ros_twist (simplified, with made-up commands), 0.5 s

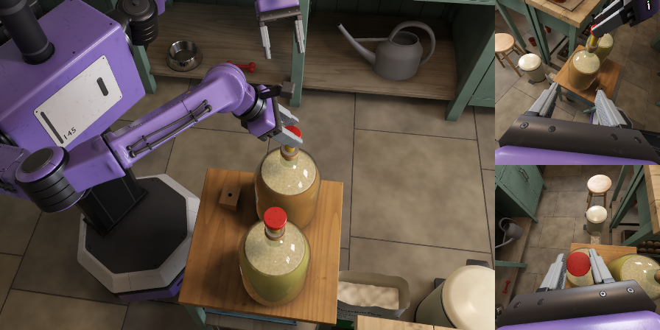R 549 221 370, 45 44 -77, 70 -72 0, 44. L 402 391 379, 56 -47 -68, -64 -77 0, 69. Base. Camera 853 -255 1172, -35 38 -86, 78 62 -4

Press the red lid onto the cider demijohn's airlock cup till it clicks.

right_twist: {linear: {x: -0.003, y: -0.002, z: 0.014}, angular: {x: 0.00, y: 0.00, z: 0.00}}
right_gripper: {position: 0.034}
left_twist: {linear: {x: 0.000, y: 0.000, z: 0.000}, angular: {x: 0.00, y: 0.00, z: 0.00}}
left_gripper: {position: 0.069}
cmd_vel: {linear: {x: 0.000, y: 0.000}, angular: {z: 0.000}}
